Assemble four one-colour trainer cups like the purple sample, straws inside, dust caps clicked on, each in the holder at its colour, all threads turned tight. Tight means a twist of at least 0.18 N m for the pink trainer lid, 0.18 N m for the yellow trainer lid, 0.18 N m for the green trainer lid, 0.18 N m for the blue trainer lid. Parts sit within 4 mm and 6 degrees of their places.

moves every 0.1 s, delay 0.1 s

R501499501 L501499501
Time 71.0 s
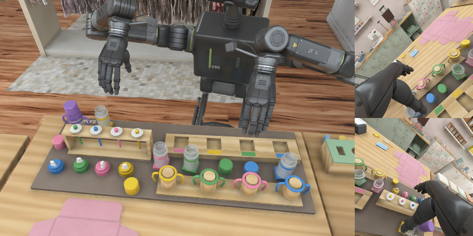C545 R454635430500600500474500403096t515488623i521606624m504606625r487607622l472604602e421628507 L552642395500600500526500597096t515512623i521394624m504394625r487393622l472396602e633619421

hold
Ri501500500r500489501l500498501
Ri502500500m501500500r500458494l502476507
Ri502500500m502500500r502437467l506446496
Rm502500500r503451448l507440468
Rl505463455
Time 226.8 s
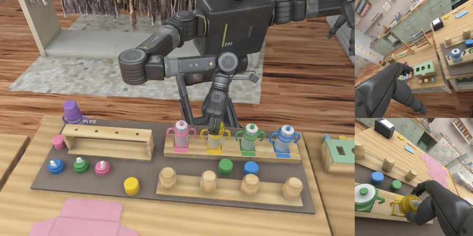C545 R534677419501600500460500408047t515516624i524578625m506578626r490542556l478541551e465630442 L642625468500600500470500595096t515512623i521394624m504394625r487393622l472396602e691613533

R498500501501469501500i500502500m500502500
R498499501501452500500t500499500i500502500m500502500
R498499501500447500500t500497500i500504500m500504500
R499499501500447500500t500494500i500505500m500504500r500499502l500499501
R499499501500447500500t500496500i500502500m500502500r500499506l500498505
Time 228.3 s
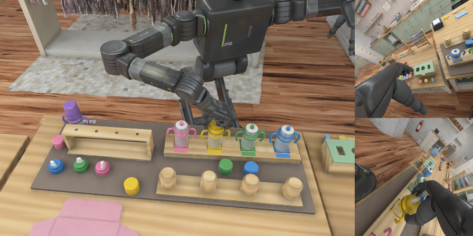C545 R533677419500600500596500529057t515510625i524583626m506583626r490540565l479539559e450631452 L642624468500600500470500595096t515512623i521394624m504394625r487393622l472396602e691613533

R501499500500480500500t500510500i500490500m500495500r500500501
R500499501500493500500t500504500i500495500m500494500
R499499501500498500500t500504499m500497499
R499499501t501519496i499490498m500491497r500500498l500501499
Rt502534491i498484496m500485495r500500497l501500497
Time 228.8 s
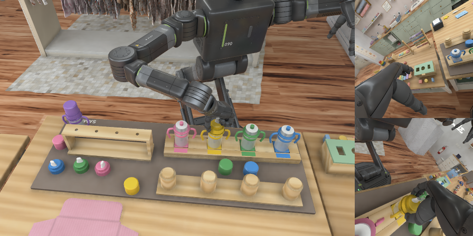C545 R534677419500600500585500553049t516514624i524578626m506577626r490540566l479539559e454632449 L642624468500600500470500595096t515512623i521394624m504394625r487393622l472396602e691613533

Rt503539488i498480495m500482494r500500497l501501497
R500499501500509500500t503539488i498479495m500481494r500500497
R500499501500528500500r500500497l501500498e480494517
R499499501500544500500r500500497l500500498
R499499501499550500500t503536490i498480496m499482495r500500497l500500498
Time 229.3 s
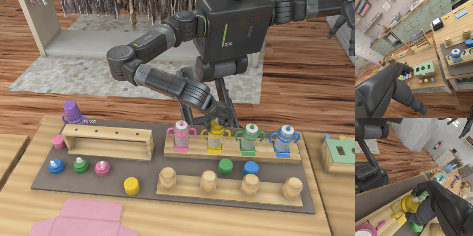C545 R534677419500600500595500531046t516516624i524577625m506577625r490540561l479540555e448630454 L642625468500600500470499595096t515512623i521394624m504394625r487393622l472396602e691613533

R499499501499550500500t502532492i498482497m499484496r500501497l500500498
R500499501500547500500t502530492i498484497m500485496r500501497l500501498
R500499501500544500500t502528493i498485497m500486496l500501498
R500499501500543500500t502526494m500487496r500501498
R500499501500544500500i499486498m500487497l500501499
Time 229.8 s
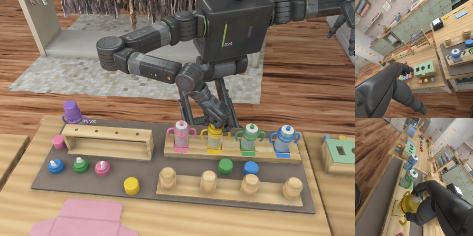C545 R534677419499600500587501451046t515516624i524577625m506577625r490541557l478541552e441629462 L642624468500600500470500595096t515512623i521394624m504394625r487393622l472396602e691613533

R500499501500546500500r500501499
R500500501500549500500
R500500500500552500500
R501500500500553501500t503527494i498485497m500486496r499501499
R501499501500553501500e544496462
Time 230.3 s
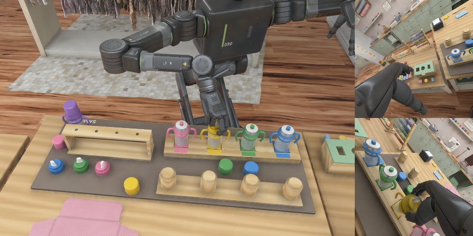C545 R534677419501600500530500405046t515516624i524577626m506578625r490542556l478542551e447629455 L642624468500600500470500595096t515512623i521394624m504394625r487393622l472396602e691613533

R501499501500553501500
R500499501501544501500t501514498i499492499m499493499e542490473
R500500501501526502500t500501500i500501500m500500501
R499499501501501502500t500499500m500501500r501500500e504485498
R499499501501473501500t500499500i500502500m500502500e477489514
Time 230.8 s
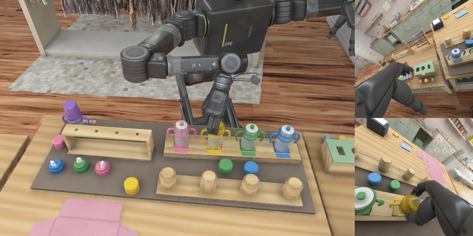C545 R534677419500600500455500411049t515514624i524578626m506578626r490543556l478542551e466625441 L642625468500600500470500595096t515512623i521394624m504394625r487393622l472396602e691613533

R498499501501456500500t500499500i500502500m500502500
R498499502500448499500t500498500i500503500m500503500
R499499502500447499500t500495500i500505500m500505500r500499504l501498502
R499499501500447500500t500497500i500503500l501497503
R500499500499449500500t500499500m500501500r499498507l500498505
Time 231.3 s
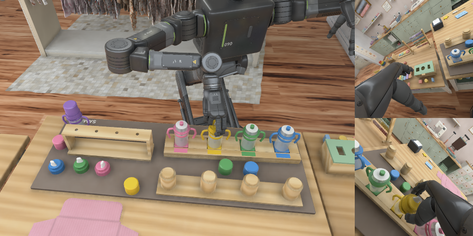C545 R534677419499600501531501405058t515510624i524583626m506583626r491542558l479540552e446627456 L642624468500600500470500595096t515512623i521394624m504394625r487393622l472396602e691613533

R500499499499452499500i499499500
R500499500500454498500r500500504l500500503
R499499499500456499500r500500502
R500499499500457499500r500500502l501500502
R500498500500456499500r500500502
